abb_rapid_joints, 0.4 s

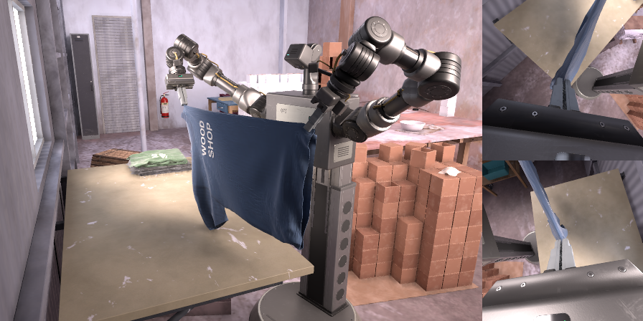R joints 144 56 -109 104 -70 49 -101, 468 -295 1280, 15 56 -82, 97 -26 0, 2. L joints 151 58 -121 95 -78 54 -118, 467 367 1279, 15 -56 -82, -97 -26 0, 3. Torso joints 736. Base. Camera 1244 1032 1467, -60 -75 -27, -78 63 0
T_ROB_R: MoveAbsJ [144.2,56.2,-109.1,103.7,-70.5,48.7,-100.7], vmax, fine, tool0;
T_ROB_R: g_MoveTo 1.8;
T_ROB_L: MoveAbsJ [151.0,58.0,-121.2,94.8,-77.6,53.7,-118.3], vmax, fine, tool0;
T_ROB_L: g_MoveTo 2.9;
Set_torso [736.2];
Set_base [0.0,0.0,0.0];

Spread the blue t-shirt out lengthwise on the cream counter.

T_ROB_R: MoveAbsJ [144.2,56.1,-109.1,103.6,-70.6,48.6,-100.8], vmax, fine, tool0;
T_ROB_R: g_MoveTo 0.0;
T_ROB_L: MoveAbsJ [151.1,58.0,-121.2,94.8,-77.7,53.7,-118.4], vmax, fine, tool0;
T_ROB_L: g_MoveTo 0.0;
